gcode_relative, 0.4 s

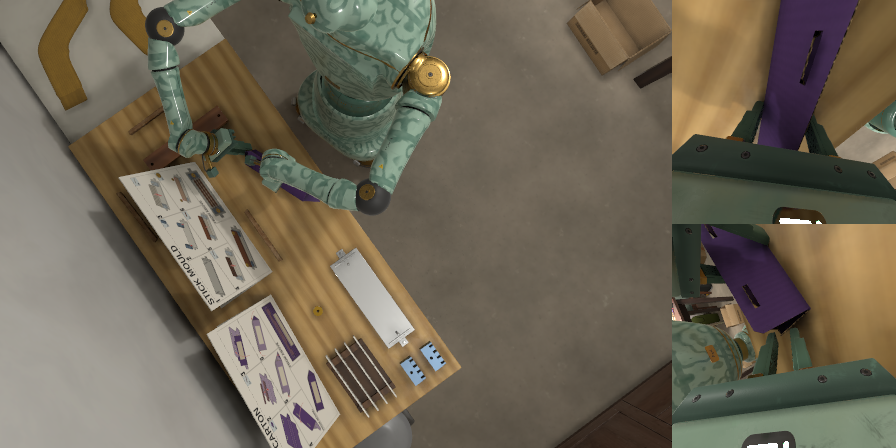R 483 -82 38, -44 48 -76, 73 -29 -62, 18. L 478 56 12, 0 -1 -100, -100 -10 0, 55. Base. Camera 559 317 1528, -5 -3 -100, -62 78 1

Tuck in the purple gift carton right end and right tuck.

T1 G91 G1 X-0.3 Y5.0 Z1.7 A0.0 B0.0 C0.0 S18.1
T2 G91 G1 X0.0 Y0.0 Z0.0 A0.0 B0.0 C0.0 S39.9
